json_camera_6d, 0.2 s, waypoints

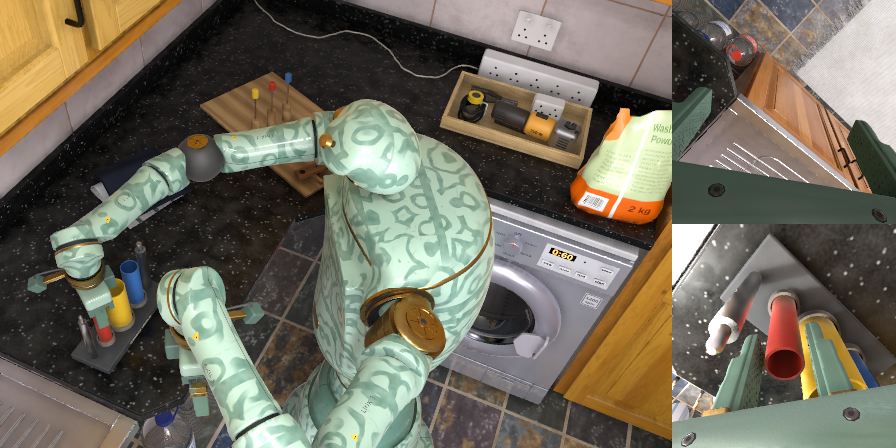R -465 176 1319, -9 66 75, -55 -66 51, 35. L -211 235 1055, -9 66 75, 15 75 -65, 110. Base. Camera 1256, 9 -66 -75
{"right": {"position": [-0.465, 0.176, 1.319], "rotation": [-0.828, 0.369, -0.422, -0.554, -0.657, 0.512], "gripper": 0.035}, "left": {"position": [-0.211, 0.235, 1.055], "rotation": [0.985, -0.051, 0.163, 0.146, 0.750, -0.646], "gripper": 0.110}, "base": [0.000, 0.000, 0.000]}

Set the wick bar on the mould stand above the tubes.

{"right": {"position": [-0.463, 0.152, 1.297], "rotation": [-0.828, 0.368, -0.423, -0.553, -0.657, 0.512], "gripper": 0.035}, "left": {"position": [-0.211, 0.235, 1.055], "rotation": [0.985, -0.051, 0.163, 0.146, 0.749, -0.646], "gripper": 0.110}, "base": [0.000, 0.000, 0.000]}
